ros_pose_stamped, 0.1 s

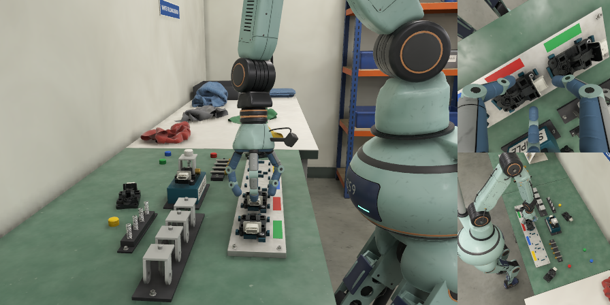R 300 -15 48, 3 20 -98, 96 28 9, 69, tips 0 -43 146, 37 21 146, -37 21 146. Base. Camera 471 773 364, -14 -95 -27, -99 15 -2
pose: {position: {x: 0.3000, y: -0.0150, z: 0.0480}, orientation: {x: -0.592, y: -0.799, z: -0.090, w: 0.047}}
gripper: {position: 0.0687}
thumb: {thumb_x: 0.0000, thumb_y: -0.0425, thumb_z: 0.1464}
index: {index_x: 0.0365, index_y: 0.0212, index_z: 0.1460}
middle: {middle_x: -0.0367, middle_y: 0.0209, middle_z: 0.1463}
base: {forward: 0.0000, left: 0.0000, turn_left: 0.000}

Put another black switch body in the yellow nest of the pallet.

pose: {position: {x: 0.3137, y: -0.0210, z: 0.0849}, orientation: {x: -0.558, y: -0.825, z: -0.075, w: 0.053}}
gripper: {position: 0.0702}
thumb: {thumb_x: 0.0000, thumb_y: -0.0432, thumb_z: 0.1464}
index: {index_x: 0.0372, index_y: 0.0214, index_z: 0.1469}
middle: {middle_x: -0.0376, middle_y: 0.0211, middle_z: 0.1463}
base: {forward: 0.0000, left: -0.0002, turn_left: 0.000}
